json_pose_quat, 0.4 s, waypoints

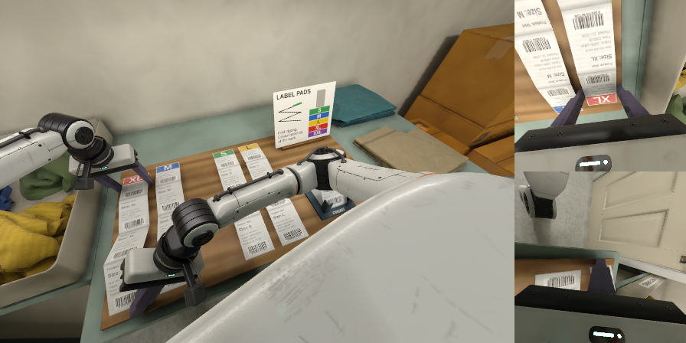R 306 140 26, 0 68 -73, 16 72 67, 0. L 650 82 30, 26 -6 -96, 23 97 0, 77. Camera 135 -43 503, 55 -36 -76, -55 -83 0
{"right": {"position": [0.306, 0.140, 0.026], "rotation": [0.032, -0.076, -0.928, -0.364], "gripper": 0.000}, "left": {"position": [0.650, 0.082, 0.030], "rotation": [0.132, 0.112, 0.985, -0.014], "gripper": 0.077}}

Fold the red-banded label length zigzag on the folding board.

{"right": {"position": [0.306, 0.139, 0.026], "rotation": [0.031, -0.079, -0.930, -0.358]}, "left": {"position": [0.586, 0.096, 0.051], "rotation": [0.128, 0.110, 0.985, -0.018], "gripper": 0.074}}
